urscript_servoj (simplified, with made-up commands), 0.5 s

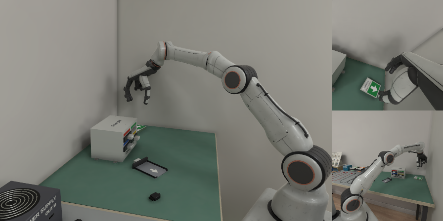R joints 7 43 42 -7 69 -40, 862 -35 973, 2 -2 -100, 98 20 2, 80, tips 21 16 176, 34 116 178, 9 117 178, -14 57 94, -30 56 84. Torso joints 330. Base. Camera -6 792 1251, 61 -75 -27, -77 -64 6
servoj([0.1154, 0.7422, 0.7318, -0.1296, 1.2109, -0.7049])
rq_move(106)
set_thumb([0.021, 0.016, 0.176])
set_index([0.034, 0.116, 0.178])
set_middle([0.009, 0.117, 0.178])
set_ring([-0.014, 0.057, 0.094])
set_little([-0.030, 0.056, 0.084])
set_torso([0.330])
set_base([0.000, 0.000, 0.0000])

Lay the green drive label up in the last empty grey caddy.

servoj([0.1150, 0.7275, 0.7976, -0.1040, 1.1498, -0.6965])
rq_move(105)
set_index([0.034, 0.117, 0.178])
set_ring([-0.014, 0.057, 0.093])
set_little([-0.030, 0.056, 0.085])
set_base([0.000, 0.000, 0.0001])
